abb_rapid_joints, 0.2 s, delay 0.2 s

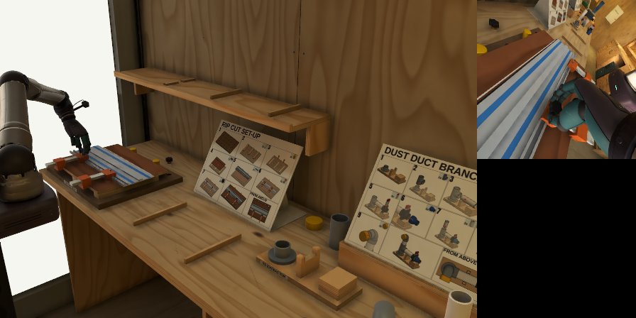R joints -67 59 -26 58 -4 93 134, 440 389 98, 0 -1 -100, 8 -100 1, 25, tips 16 27 124, 24 66 126, 6 67 125, -9 41 61, -21 40 56. Torso joints 646. Base. Camera -326 -1467 811, 62 69 -37, 75 -67 -1
MoveAbsJ [-66.8,59.4,-25.8,57.5,-4.4,92.7,134.3], vmax, fine, tool0;
g_MoveTo 25.0;
Set_thumb [16.2,26.5,124.1];
Set_index [24.1,65.8,125.6];
Set_middle [5.8,67.2,125.0];
Set_ring [-9.5,41.0,61.4];
Set_little [-20.9,40.3,55.8];
Set_torso [645.8];
Set_base [0.0,0.0,0.0];

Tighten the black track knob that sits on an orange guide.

MoveAbsJ [-66.8,59.5,-25.7,57.4,-4.3,92.9,134.2], vmax, fine, tool0;
g_MoveTo 31.7;
Set_thumb [16.2,23.2,124.3];
Set_index [24.2,68.9,125.7];
Set_middle [5.8,70.3,125.1];
Set_ring [-9.6,41.1,61.2];
Set_little [-20.6,40.3,55.7];
Set_base [0.0,0.1,0.0];
